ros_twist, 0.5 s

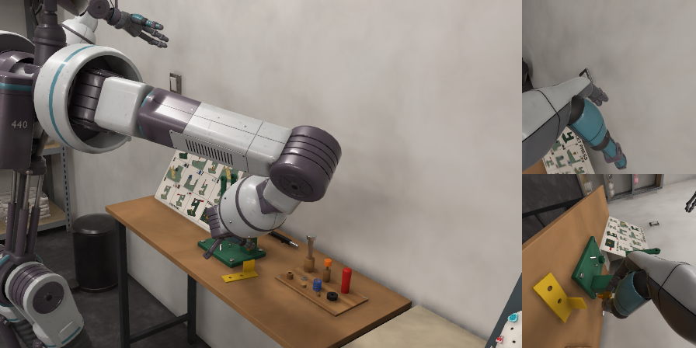R 476 -298 95, 70 -24 -67, 42 90 11, 6, tips 21 40 153, 24 78 155, 9 56 79. L 755 336 645, 48 -84 -27, -71 -55 44, 119, tips 21 14 152, 30 -130 154, 6 -130 154. Base. Camera -735 -1159 837, 78 53 -33, 57 -82 5

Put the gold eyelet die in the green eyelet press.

right_twist: {linear: {x: 0.046, y: 0.233, z: -0.015}, angular: {x: -0.06, y: 0.01, z: 0.27}}
right_gripper: {position: 0.000}
right_thumb: {thumb_x: 0.000, thumb_y: 0.000, thumb_z: 0.000}
right_index: {index_x: 0.000, index_y: 0.000, index_z: 0.000}
right_middle: {middle_x: 0.000, middle_y: 0.000, middle_z: 0.000}
left_twist: {linear: {x: 0.000, y: 0.000, z: 0.000}, angular: {x: 0.00, y: 0.00, z: 0.00}}
left_gripper: {position: 0.119}
left_thumb: {thumb_x: 0.000, thumb_y: 0.000, thumb_z: 0.000}
left_index: {index_x: 0.000, index_y: 0.000, index_z: 0.000}
left_middle: {middle_x: 0.000, middle_y: 0.000, middle_z: 0.000}
cmd_vel: {linear: {x: 0.000, y: 0.000}, angular: {z: 0.000}}
